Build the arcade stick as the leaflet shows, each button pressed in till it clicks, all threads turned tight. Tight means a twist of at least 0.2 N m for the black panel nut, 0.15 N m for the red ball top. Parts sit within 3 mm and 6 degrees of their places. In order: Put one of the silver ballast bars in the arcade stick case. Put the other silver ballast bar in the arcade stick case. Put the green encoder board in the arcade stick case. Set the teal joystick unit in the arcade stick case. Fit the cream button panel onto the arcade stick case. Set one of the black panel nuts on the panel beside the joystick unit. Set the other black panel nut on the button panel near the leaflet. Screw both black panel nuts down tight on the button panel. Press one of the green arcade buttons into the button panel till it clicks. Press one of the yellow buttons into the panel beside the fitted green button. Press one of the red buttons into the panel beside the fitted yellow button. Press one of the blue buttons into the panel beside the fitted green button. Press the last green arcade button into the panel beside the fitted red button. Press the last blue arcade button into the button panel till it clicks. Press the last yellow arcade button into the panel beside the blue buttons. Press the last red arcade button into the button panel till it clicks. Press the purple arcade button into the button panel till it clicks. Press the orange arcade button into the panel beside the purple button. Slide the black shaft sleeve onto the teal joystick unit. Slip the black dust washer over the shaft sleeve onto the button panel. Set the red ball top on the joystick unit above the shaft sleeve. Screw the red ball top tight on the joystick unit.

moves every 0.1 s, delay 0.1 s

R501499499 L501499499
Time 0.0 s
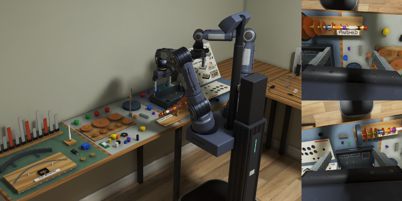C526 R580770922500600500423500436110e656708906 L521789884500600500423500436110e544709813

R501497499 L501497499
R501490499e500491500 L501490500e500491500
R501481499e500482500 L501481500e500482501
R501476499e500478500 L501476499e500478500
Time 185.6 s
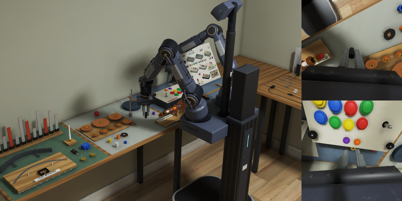C526 R538812973484598510446500416019e610712945 L496819853500600500402500479014e526699816

R543485525495500492500 L521493552
R541492525496500493500 L521494551
R538497523496500494500 L521494550
R530502518497500496500 L521495551e489508531
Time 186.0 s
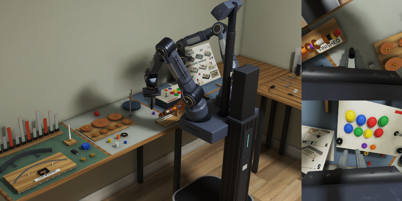C526 R556805983495600503446500416019e620710948 L505816876500600499402500479014e522700826

R521505511499500497500 L521496551e490510533
R511504505 L521497552500501500500
R504501501500500499500 L521497552
L521498551
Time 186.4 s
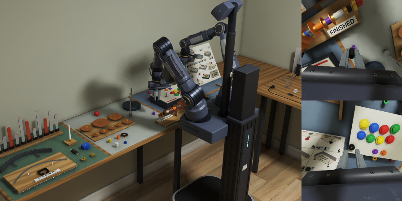C526 R565806989500600500446500416019e623711950 L515814901500600499402500479014e519705845

L521498550
L521499552501500500500
L521500551
L520501549
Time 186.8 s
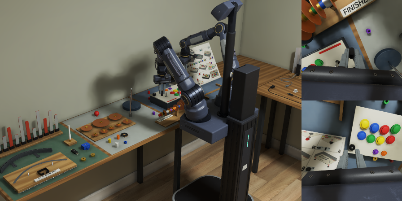C526 R565806989500600500446500416019e623711950 L523814921500600499402500479014e520709858

L518502545
L514506534
L508508520
L503505508
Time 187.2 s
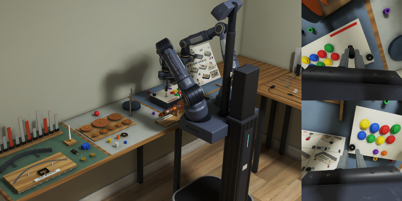C526 R565806989500600500446500416019e623711950 L531815940500600499402500479014e524716874

hold
hold
hold
hold
hold
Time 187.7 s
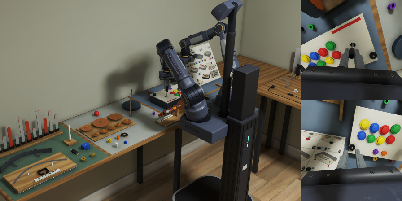C526 R565806989500600500446500416019e623711950 L532817943500600500402500479014e524718876

L500500498
R499499498 L499500497
hold
hold
hold
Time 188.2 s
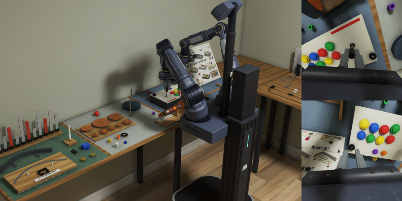C526 R565806989500600500446500416019e623711950 L532817942500600500402500479014e524717876

hold
L499500500
L498502501
L499504500
L500505499
L500505499
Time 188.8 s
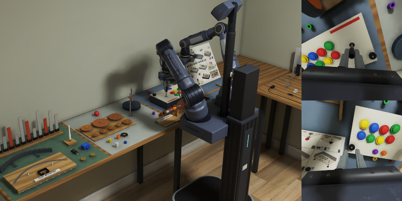C526 R565806989500600500446500416019e623711950 L531818943500600500402500479014e524718876

L500504499
L500504499
L500505499
L501505499
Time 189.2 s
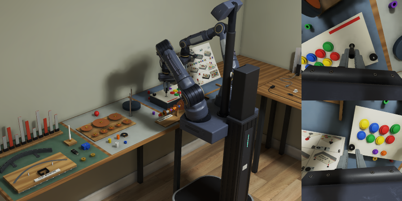C526 R565806989500600500446500416019e623711950 L531820943500600500402500479014e524719877

L501504499
L501504499
L500505499
L500505499
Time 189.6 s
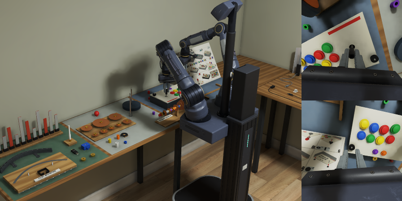C526 R565806989500600500446500416019e623711950 L531822943500600500402500479014e524720878

L500505499
L500505498
L500504498
L500504499
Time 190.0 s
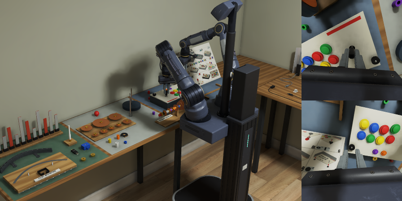C526 R565806989500600500446500416019e623711950 L531825943500600500402500479014e523721879

L500505499
L500505499
L500504499
L500504499
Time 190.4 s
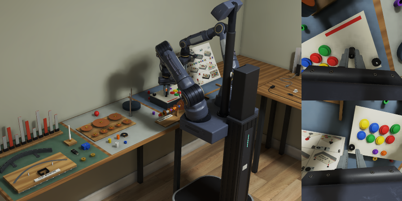C526 R565806989500600500446500416019e623711950 L531827943500600500402500479014e523722880

L500505499
L500505499
L500504499
L501502499
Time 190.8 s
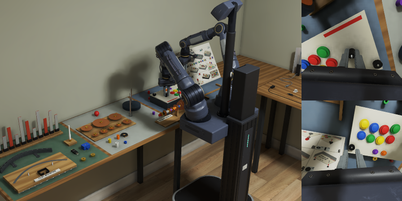C526 R565806989500600500446500416019e623711950 L531830943500600500402500479014e523723881

L500499499
hold
hold
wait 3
L501499499501500500512
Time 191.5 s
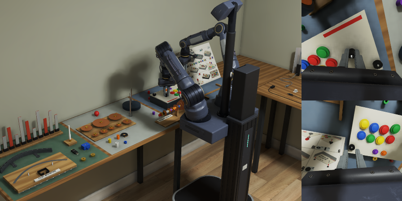C526 R565806989500600500446500416019e623711950 L531830943500600500402500479014e523723881

hold
hold
L500497499
L500486498
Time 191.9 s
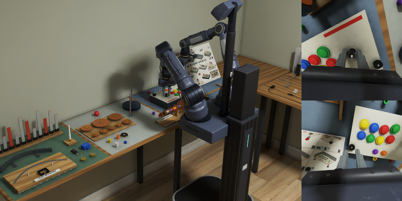C526 R565806989500600500446500416019e623711950 L531830943500600500402500479026e523723881

L499474496500499500500
L492469485500496500500
L484470473500493500532
L477478462500490500500
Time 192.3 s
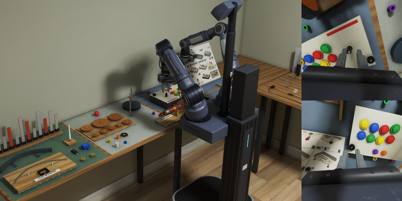C526 R565806989500600500446500416019e623711950 L529819939500600501403500475033e523718875

L473486454500489500500
L472494452500489500500
L471498451499488500500
L472502452499487499500
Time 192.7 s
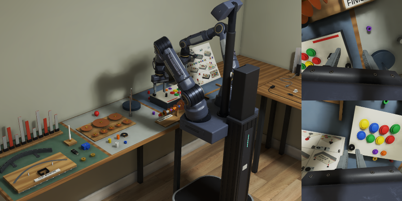C526 R565806989500600500446500416019e623711950 L517814920500600501408500460058e520709858

L472504452500487500500
L471506451500486500500
L472507453500486500500
L472508452500486500500
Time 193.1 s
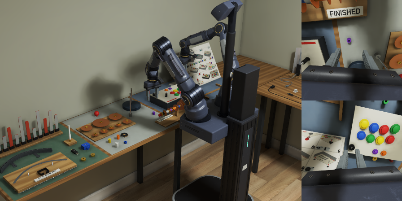C526 R565806989500600500446500416019e623711950 L504816899500600501419501442058e519705844

L473509453500487500500
L471510452499486500500
L471510452499485500500
L471510453500486500500
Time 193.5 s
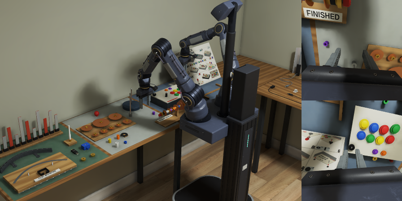C526 R565806989500600500446500416019e623712950 L491821879500600500433501426058e517703834

L472510454500487501500
L471510452500487501500
L471510453500487500500
L471510453500487500500
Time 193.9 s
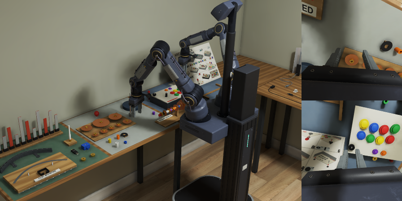C526 R565806989500600500446500416019e623712950 L477826856500600501451501413058e514705825

L472510455500489500500e488510484
L472510455499490500500e487512484
L475510459499491501500
L482511470500493501500
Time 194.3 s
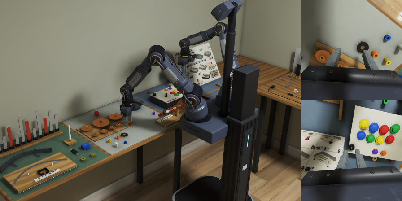C526 R565806989500600500446500416019e623712950 L466830839501600500464501407058e510709819

L489511481500496500500
L495507492
hold
hold
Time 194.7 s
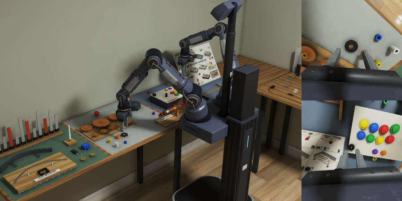C526 R565806989500600500446500416019e623712950 L461834832501600501469501405058e506713817

hold
hold
hold
L502498501
hold
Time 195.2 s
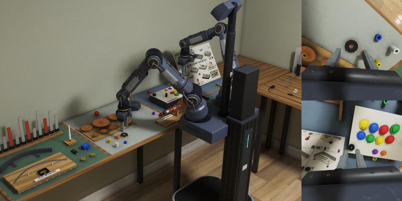C526 R565806989500600500446500416019e623712950 L461834832500600500469500405058e506713817

hold
hold
L501506500500502500500
L501513500500505501500
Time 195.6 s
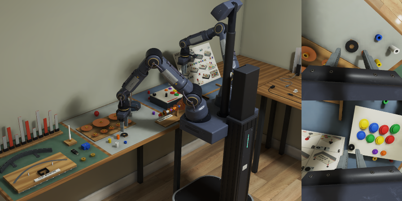C526 R565806989500600500446500416019e623712950 L461834832500600500469500405058e506713817

L500517500500508501500
L501519500500509500500
L500517499500506500500
L500513499
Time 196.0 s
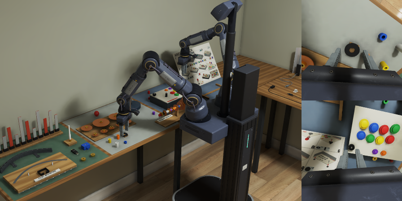C526 R565806989500600500446500416019e623712950 L461842833500600500458500409058e502717818

hold
L501501500
hold
L502500500500500500479
hold
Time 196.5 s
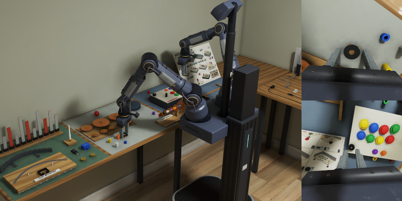C526 R565806989500600500446500416019e623712950 L461845832500600500458500409058e500719818

L501499500
hold
hold
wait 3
L502486501500501500500
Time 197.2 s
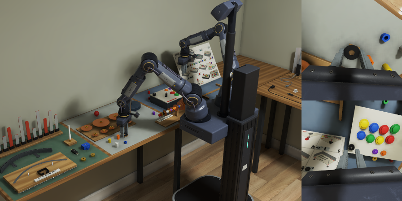C526 R565806989500600500446500416019e623712950 L461845833500600500458500409041e500719818

L504471504500503500500
L511462515500504500500
L518462526500505500500
L523467536500506500500
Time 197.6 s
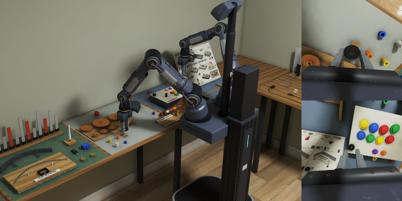C526 R565806989500600500446500416019e623712950 L464833837500600500454500411041e509710818

L526473542500507500500
L528479544500507500500
L529483544500508500500
L529487545500508500500
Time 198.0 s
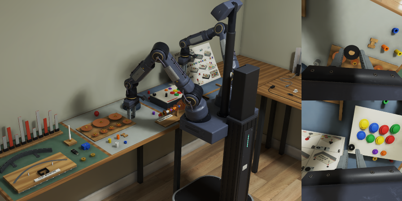C526 R565806989500600500446500416019e623712950 L474823853499600500446500416041e516705822

L530489546500508499500
L530491547500508499500
L530492547500508500500
L531493547501509500500
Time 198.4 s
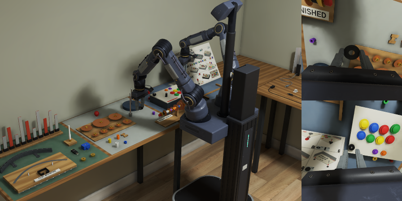C526 R565806989500600500446500416019e623712950 L487818873500600500436500423041e518703828

L531494547501509500500
L530496547500508500500
L529497548500508500500
L529498546501508500500
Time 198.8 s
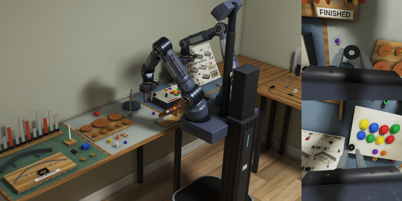C526 R565806989500600500446500416019e623712950 L500815894499600500427499432041e519703839

L530498546501508500500e499510531
L530499546500508500500
L530500547500508499500
L530502548501508500500
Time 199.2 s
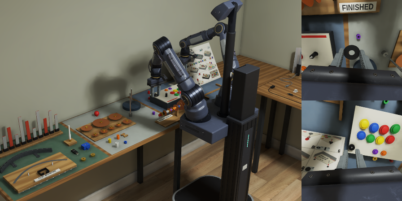C526 R565806989500600500446500416019e623712950 L513815914499600499419499442041e519707853

L529503545501507500500
L529505544501506500500
L526508540500505500500
L519511529500504500500
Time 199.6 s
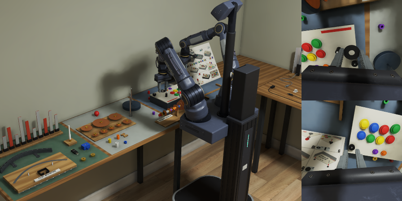C526 R565806989500600500446500416019e623712950 L525816934500600500413500451041e523713869

L510512516
L504508505501501500500
L501502500
hold
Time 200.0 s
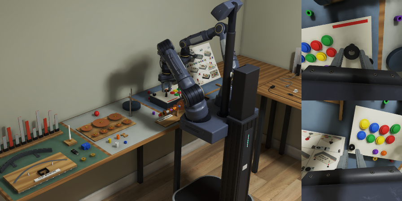C526 R565806989500600500446500416019e623711950 L531821943500600500411500454041e526719878

hold
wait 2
L499499498
hold
L499500498
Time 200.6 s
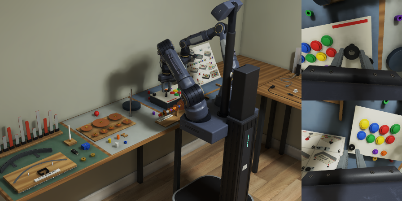C526 R565806989500600500446500416019e623712950 L531821943500600500411500454041e526719878

hold
hold
hold
L501501498
L502503498
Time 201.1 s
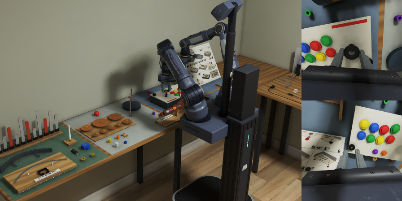C526 R565806989500600500446500416019e623712950 L531821943500600500411500454041e525719878

L502504499
L501504499
L500505499
L500505499
